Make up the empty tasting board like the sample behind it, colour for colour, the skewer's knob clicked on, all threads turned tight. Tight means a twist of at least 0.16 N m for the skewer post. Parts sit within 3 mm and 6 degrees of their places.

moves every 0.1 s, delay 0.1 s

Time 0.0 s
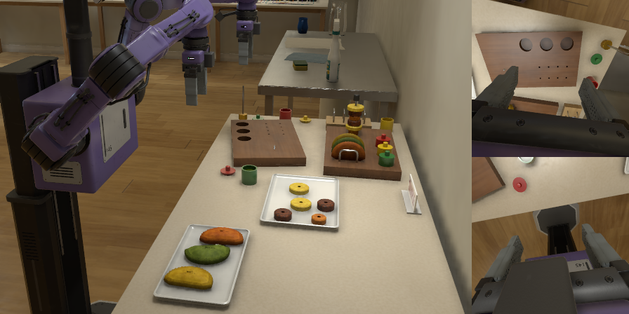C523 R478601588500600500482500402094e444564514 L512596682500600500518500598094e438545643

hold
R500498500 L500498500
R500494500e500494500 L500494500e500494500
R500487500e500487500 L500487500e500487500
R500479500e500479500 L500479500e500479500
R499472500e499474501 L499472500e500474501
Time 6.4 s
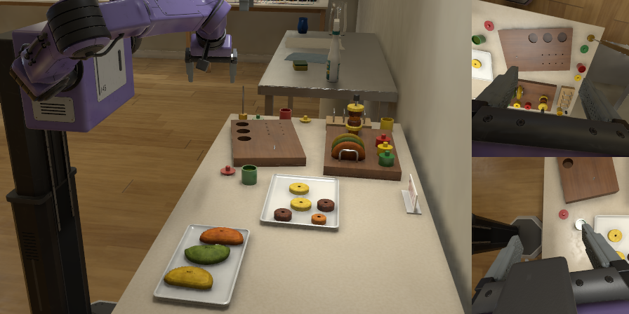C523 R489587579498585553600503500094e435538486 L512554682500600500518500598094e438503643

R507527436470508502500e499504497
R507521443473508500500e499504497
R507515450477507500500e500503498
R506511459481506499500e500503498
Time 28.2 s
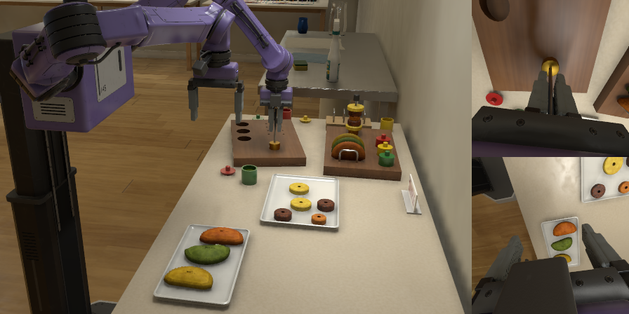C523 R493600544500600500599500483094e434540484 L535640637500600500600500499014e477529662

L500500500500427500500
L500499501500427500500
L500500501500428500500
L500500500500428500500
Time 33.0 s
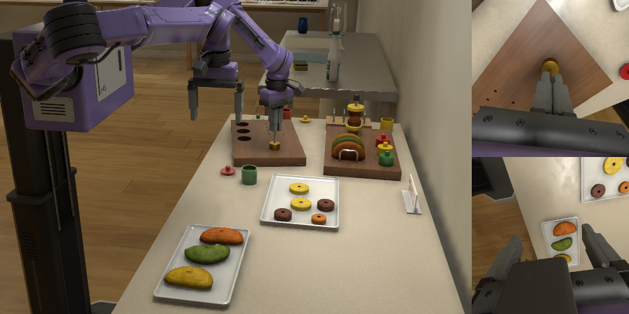C523 R492600544500600500599500483094e434540484 L535640637500600500420500440006e480546687

L500500500500497500500
L499500500500479500500
L499500500500457500500
L499500500500440500500
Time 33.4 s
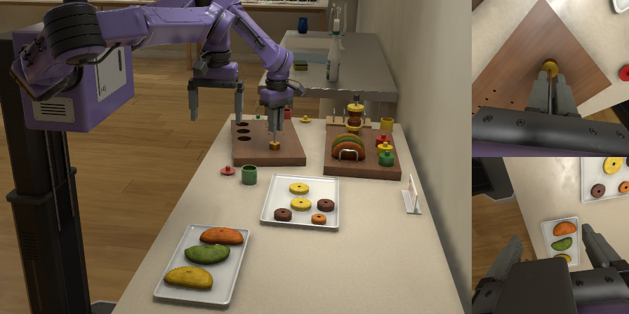C523 R493600544500600500599500483094e434540484 L535640637500600500423500436014e480545687

L500500500500431500500e499483483
L500499500500428500500
L500500500500427500500
L500500501500427500500
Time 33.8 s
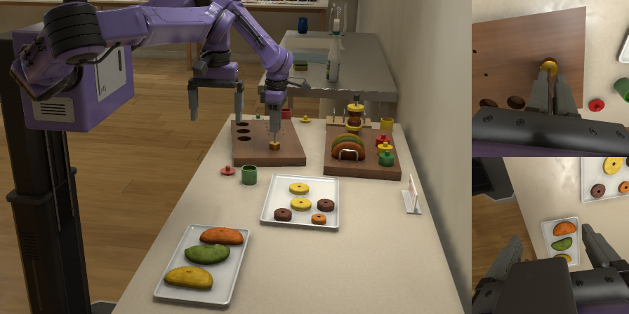C523 R493600544500600500599500483094e434540484 L535640637500600500483500402014e479540682

L500500501500427500500
L500499501500428500500
L500499500500428500500
L500500500500428500500
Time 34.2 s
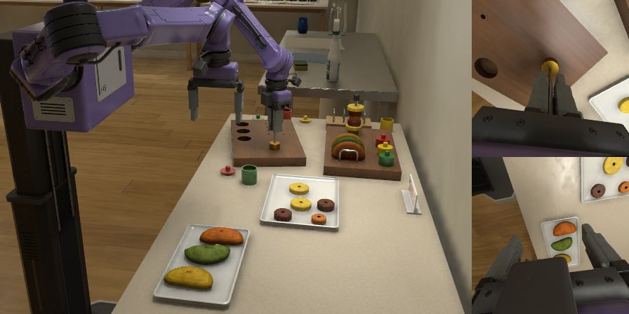C523 R493600544500600500599500483094e434540484 L535640637500600500560500420014e478534673

L500500500500427500500
L500500500500427500500
L500499500500427500500
L500499501500428500500
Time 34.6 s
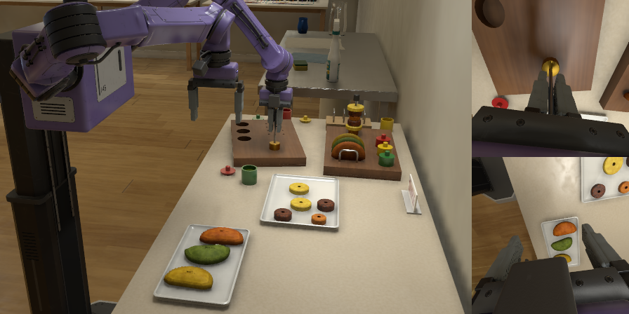C523 R493600544500600500599500483094e434540484 L535640637500600500599500489014e477530663

L500500501500428500500
L500500500500428500500
L500500500500427500500
L501499500500427500500
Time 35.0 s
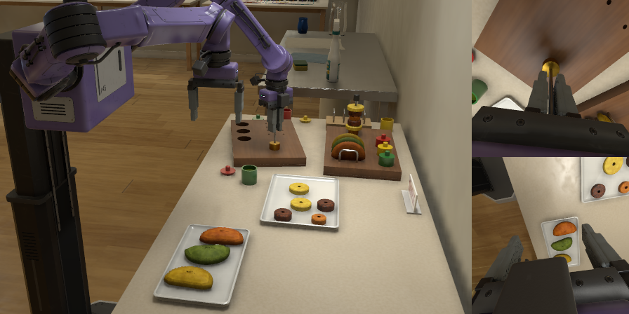C523 R493600544500600500599500483094e434540484 L534640637500600500577500564014e475527653

L500499500500427500500
L500500500500428500500
L500500500500428499500
L500500500500428499500
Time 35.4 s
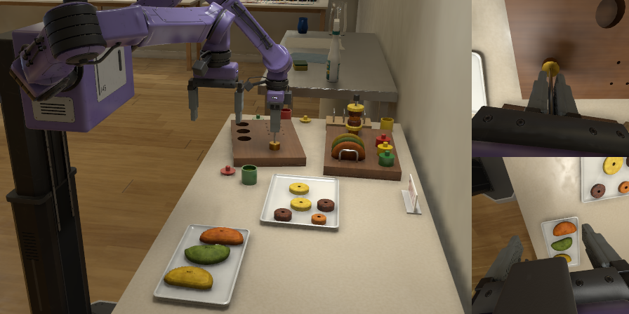C523 R493600544500600500599500483094e434540484 L535640637500600500505500600014e474527644

L500500500500430499500
L500500500500448500500
L500500501500470500500
hold
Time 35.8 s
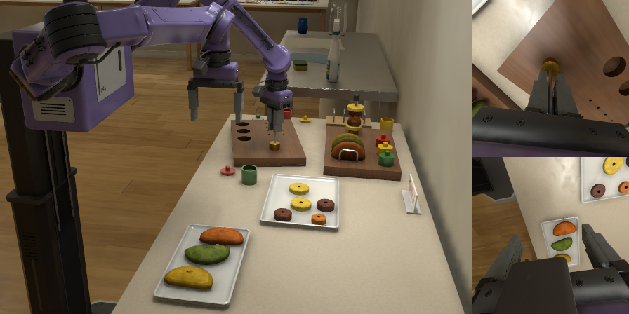C523 R493600544500600500599500483094e434540484 L535640637500600500435500576014e472529636

L500500501500497500486
hold
hold
hold
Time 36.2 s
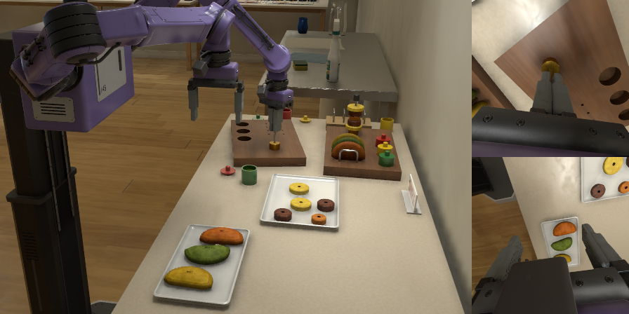C523 R493600544500600500599500483094e434540484 L535640637500600500427500569006e472529635

L500500500500502500500
L500500500500520500500
L499500500500542500500
L499500500500561500500
L499500500500569501500
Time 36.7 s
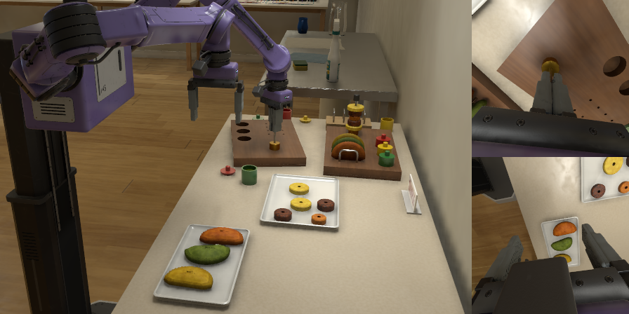C523 R492600544500600500599500483094e434540484 L535640637501600500440500580006e472529637

L499500500500572501500
L499500500500573501500
L499500500500573501500
L499500500501573501500
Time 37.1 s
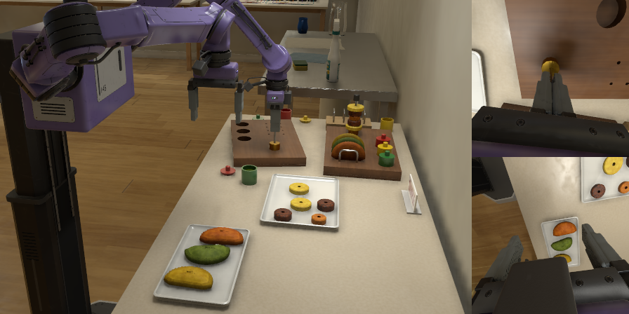C523 R493600544500600500599500483094e434540484 L535640637501600500525500597006e474527646

L499500500501573501500
L499500500501573501500
L499500500501573500500
L500500499501572500500
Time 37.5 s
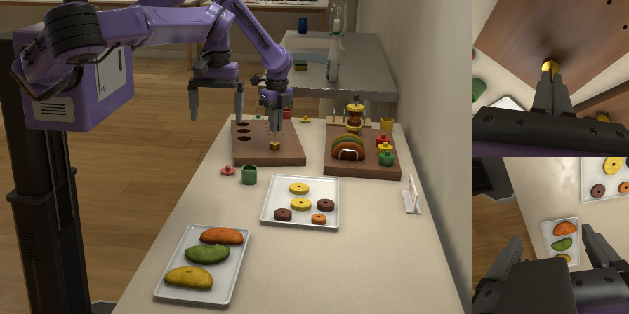C523 R493600544500600500599500483094e434540484 L535640637500600500588500548006e476528656

L500500499500572500500
L500500499500572500500
L500500499500573500500
L500500499500573500500
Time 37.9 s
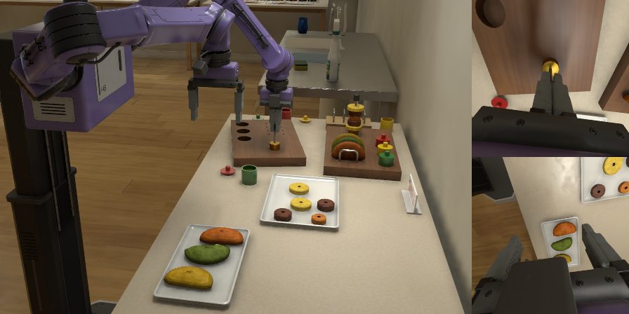C523 R493600544500600500599500483094e434540484 L535640637500600500595500470006e477530666

L500500499500573500500
L500500499500572500500
L500500499500572500500
L500500499500572500500
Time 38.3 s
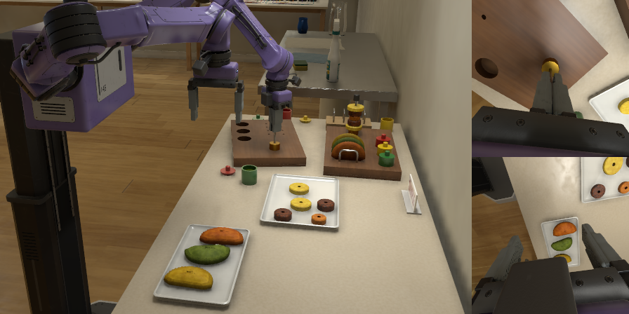C523 R493600544500600500599500483094e434540484 L535640637500600500543500410006e479535675

L500500499500573500500
L500500499500573500500
L500500499500572500500
L500500499500570500500
